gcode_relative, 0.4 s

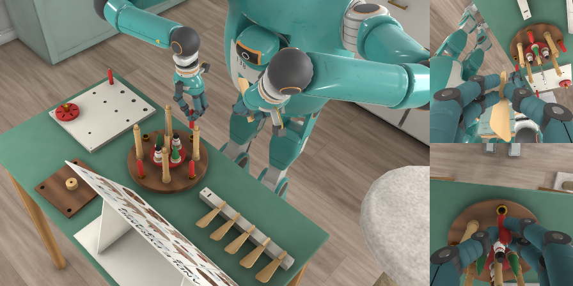R 353 -64 117, -1 6 -100, -7 100 6, 1, tips 0 -10 145, 12 10 146, -12 7 146. L 432 175 337, -29 -41 -86, 81 -59 0, 1, tips 0 10 145, 12 -8 146, -12 -8 147. Base. Camera 1012 501 976, -54 -39 -75, -62 78 4

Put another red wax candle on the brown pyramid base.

T1 G91 G1 X0.5 Y2.7 Z-25.3 A0.4 B-0.3 C-0.3 S0.0
T2 G91 G1 X0.0 Y0.0 Z0.0 A0.0 B0.0 C0.0 S0.0
